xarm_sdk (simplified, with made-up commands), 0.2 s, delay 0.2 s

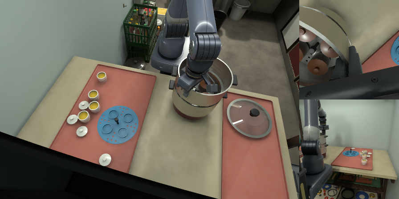R 466 122 223, 1 0 -100, 84 -54 1, 4. Base. Camera 835 60 738, -50 -12 -86, -25 97 1
arm.set_servo_cartesian([466.3, 122.0, 223.2, 179.7, -0.3, 57.4])
arm.set_gripper_position(27)
base.move(0.0, 0.0, 0.0)

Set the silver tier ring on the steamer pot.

arm.set_servo_cartesian([466.0, 123.0, 211.4, 179.7, -0.3, 57.5])
arm.set_gripper_position(120)
base.move(-0.1, 0.0, 0.0)
